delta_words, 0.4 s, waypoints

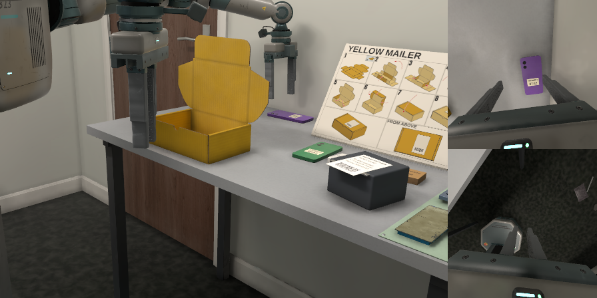R -122 221 726, 0 100 0, -17 0 -99, 26. L 198 314 1572, 5 100 -5, 66 0 75, 110. Base. Camera 403, 1 31 95, 100 -2 0

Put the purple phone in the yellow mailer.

R right 0 tipaway 0 L right 32 down 72 away 6 tipaway 0
